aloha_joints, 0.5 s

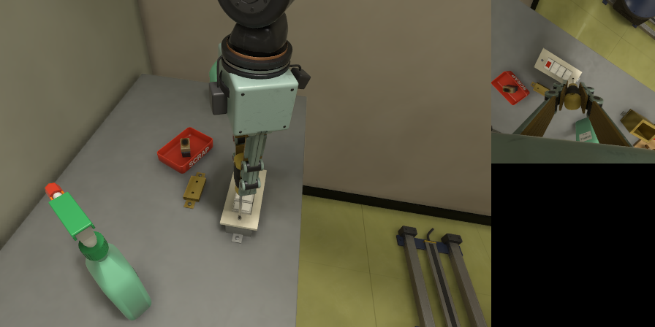R joints 13 55 78 0 47 -36, 942 -203 204, 1 0 -100, -40 92 -1, 31. Torso joints 205. Base. Camera 904 151 631, 7 -67 -74, -98 -17 5
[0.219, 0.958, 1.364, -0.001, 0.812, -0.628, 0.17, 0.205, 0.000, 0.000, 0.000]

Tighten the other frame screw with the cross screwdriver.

[0.215, 0.961, 1.359, 0.001, 0.822, 0.159, 0.00, 0.205, 0.000, 0.000, 0.000]
